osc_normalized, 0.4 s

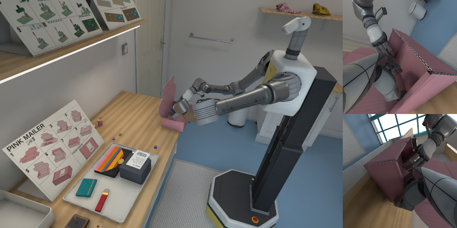R 654 -121 45, 66 -4 -75, 9 100 2, 24, tips 15 31 134, 25 71 135, 6 71 135, -11 71 131. L 654 57 44, 53 -3 -85, 3 100 -1, 55, tips 13 -15 134, 25 -87 135, 6 -87 136, -11 -87 131. Base. Camera 378 1204 851, 20 -81 -55, -96 -28 7

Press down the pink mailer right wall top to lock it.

[0.123, 0.003, -0.001, -0.001, 0.015, 0.027, 0.54, 0.000, 0.000, 0.000, 0.000, 0.000, 0.000, 0.000, 0.000, 0.000, 0.000, 0.000, 0.000, 0.150, 0.027, 0.008, -0.006, -0.191, 0.018, -0.07, 0.000, 0.000, 0.000, 0.000, 0.000, 0.000, 0.000, 0.000, 0.000, 0.000, 0.000, 0.000, 0.000, 0.000, 0.000]
